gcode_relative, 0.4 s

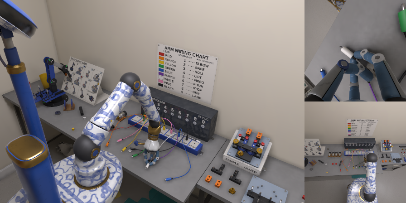R 394 -66 812, -36 -10 -93, 89 24 -38, 14, tips 0 28 102, 7 1 143, -9 1 144. Base. Camera -372 -681 1841, 67 52 -53, 62 -79 1

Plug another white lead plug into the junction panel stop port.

G91 G1 X0.0 Y0.2 Z33.6 A0.0 B0.0 C0.0 S13.1
